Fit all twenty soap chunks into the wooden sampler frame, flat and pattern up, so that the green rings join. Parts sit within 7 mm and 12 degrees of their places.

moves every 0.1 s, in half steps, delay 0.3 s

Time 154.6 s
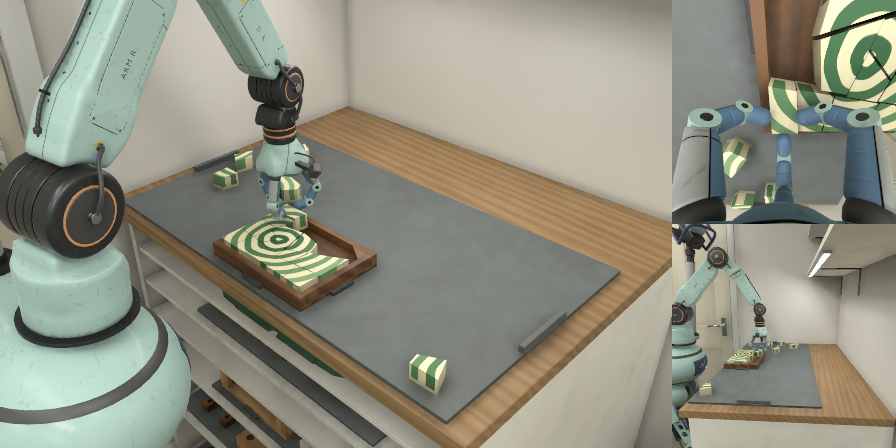C532 R473665532500600499403500476030t500476633i521512633m482510632e444533490

Rt500508495i494493495m501499499
Rt500503499i498497499m501500500
R500496500t500499500i501500500m499501500
R500492500t500496500i503502500m497502500
R500486500t500494501i505503500m495503500
R500474500t500493500i506503500m492505500
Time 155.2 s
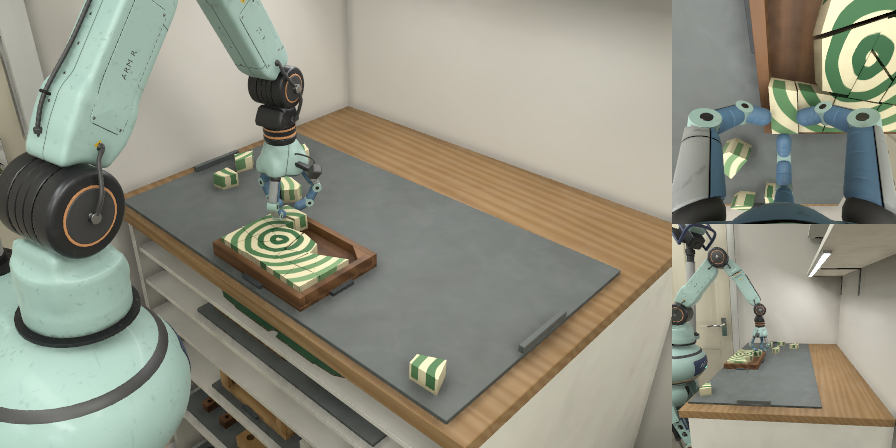C532 R473666532500600499403500476030t500476633i521512633m482510632e444533490

R500464498498502500500t500496499i504502500
R507466484500512500500
R518476465500528500500
R538486434500552500500
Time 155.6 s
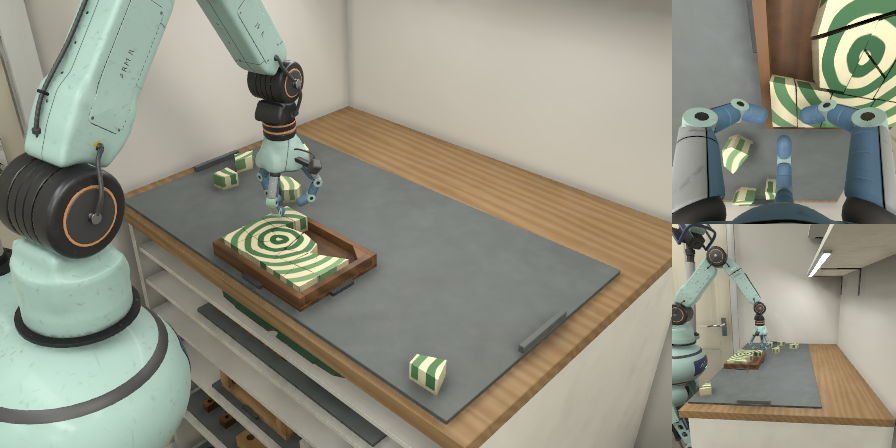C532 R473662532500600499403500476040t500471634i525514633m478513632e443531488

R552496409500572500500
R559500391500584498500
R561500388500588498500
R561500390500588500500
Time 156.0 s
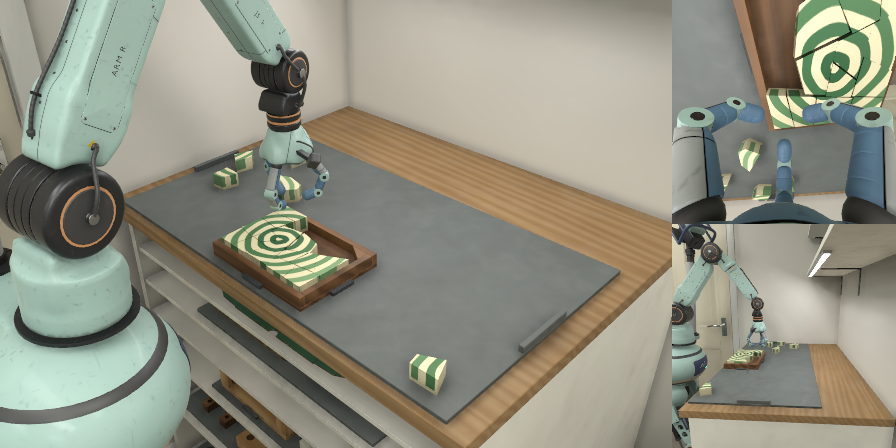C532 R477657525500600499400500497046t500469632i527515633m474516632e442527481

R561500390498590500500
R561500388498590498500
R563500384498592498500
R561500388498588500500
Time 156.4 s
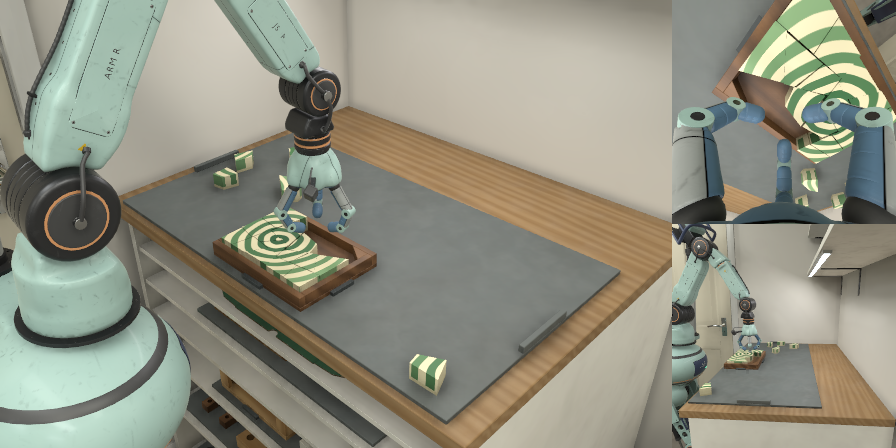C532 R490657501500600500420500559046t500469632i527515633m474516632e447525470

R563502386498590500500
R561502388498588498500
R561500386498590498500
R561500384498592498500
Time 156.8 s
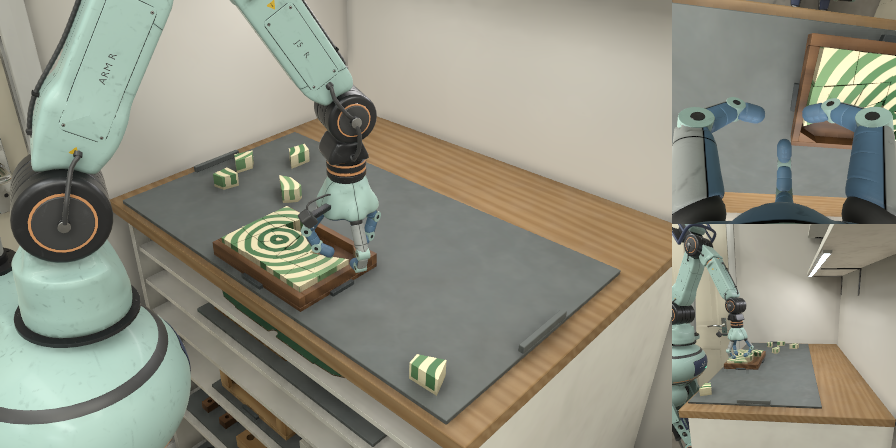C532 R503656476500600500475500597046t500469632i527515633m474516632e453525461

R563500386498592498500
R561500392500586500500
R556502399500580500500
R541508424498558500500
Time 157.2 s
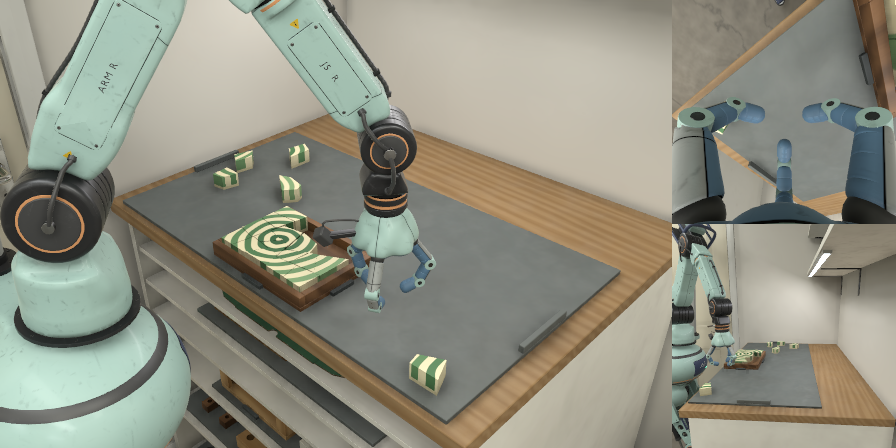C532 R516657452500600500542500591046t500469632i527515633m474516632e460527451

R527514452498538498500
R513510479498520498500
R504504494
hold
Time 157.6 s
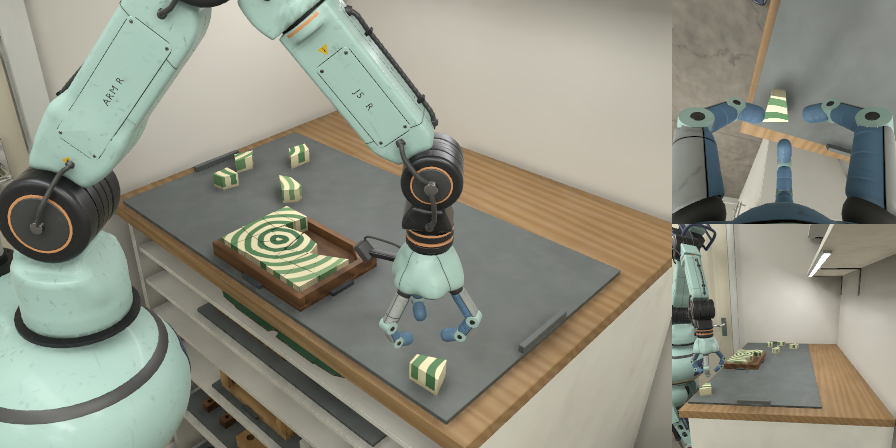C532 R526657433499600500582501557046t500469632i527515633m474516632e468532441

hold
R498512500
R498524502
R498534502
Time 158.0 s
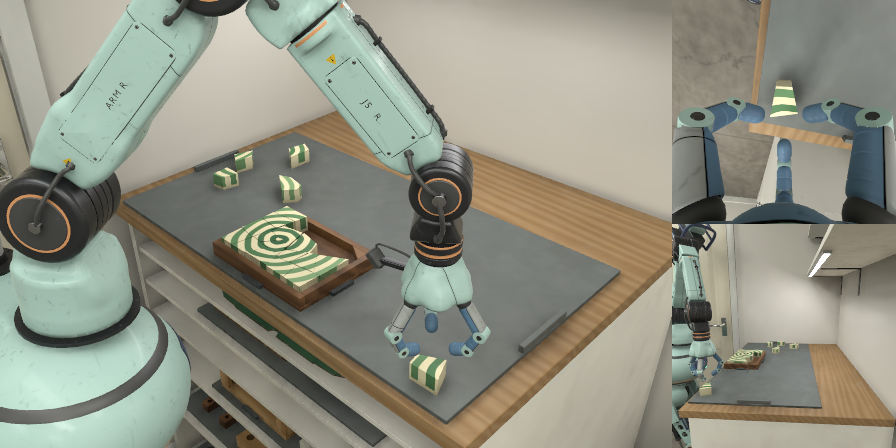C532 R529659428500600499589500546046t500469632i527515633m474516632e469534440

R500538502
R500534500
R500522500
R500510500
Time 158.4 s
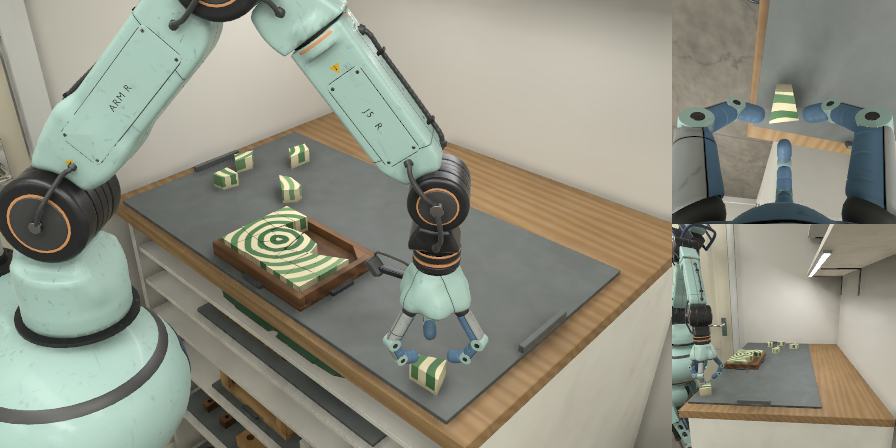C532 R528663428500600499589500546046t500469632i527515633m474516632e472535440

R500502500
hold
hold
R500502500t500505500i495497500m505497500
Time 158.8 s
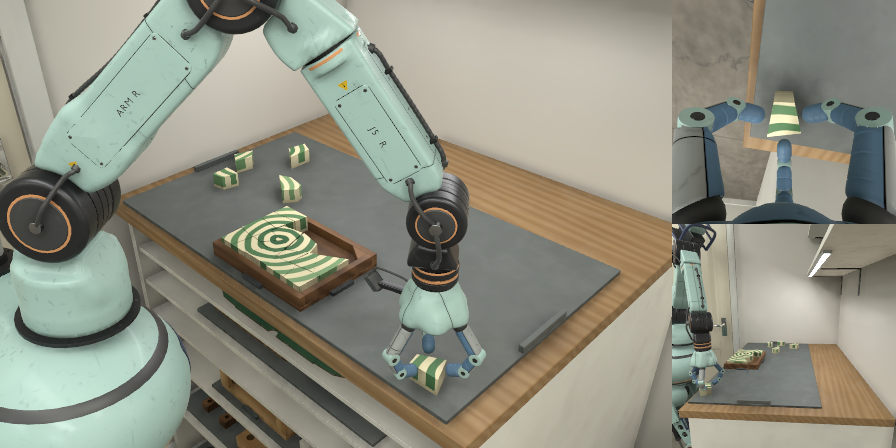C532 R528668428500600499589501546046t500469632i527515633m474516632e474538439

Rt500511500i489494500m510494500
Rm510494500
Rt500501500i499499499m501499499
Rt500502498i496498496m503498497
Rt500503497i495497495m504497496
